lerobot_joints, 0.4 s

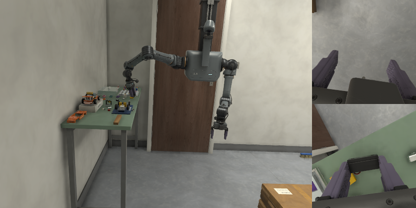R joints 112 44 101 100 63 28 -132, 52 -650 905, -16 25 -95, 96 -20 -21, 53. L joints 6 -2 -18 88 -3 -94 21, 450 107 683, 0 0 -100, 0 -100 0, 94. Torso joints 386. Base. Camera 2021 -332 1325, -97 -4 -25, -6 100 5
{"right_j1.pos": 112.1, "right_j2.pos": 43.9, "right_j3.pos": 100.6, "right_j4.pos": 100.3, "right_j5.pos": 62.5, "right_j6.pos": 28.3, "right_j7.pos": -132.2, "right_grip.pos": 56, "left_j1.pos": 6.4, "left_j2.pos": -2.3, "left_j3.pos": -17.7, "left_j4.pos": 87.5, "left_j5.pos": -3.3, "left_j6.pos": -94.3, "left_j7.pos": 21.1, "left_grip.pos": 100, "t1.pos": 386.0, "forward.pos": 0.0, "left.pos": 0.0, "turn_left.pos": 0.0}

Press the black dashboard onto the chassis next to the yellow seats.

{"right_j1.pos": 105.2, "right_j2.pos": 25.1, "right_j3.pos": 101.9, "right_j4.pos": 117.5, "right_j5.pos": 49.0, "right_j6.pos": 12.2, "right_j7.pos": -124.2, "right_grip.pos": 46, "left_j1.pos": 6.3, "left_j2.pos": -2.3, "left_j3.pos": -17.8, "left_j4.pos": 87.4, "left_j5.pos": -3.3, "left_j6.pos": -94.1, "left_j7.pos": 21.1, "left_grip.pos": 100, "t1.pos": 386.8, "forward.pos": 0.0, "left.pos": 0.0, "turn_left.pos": 0.0}
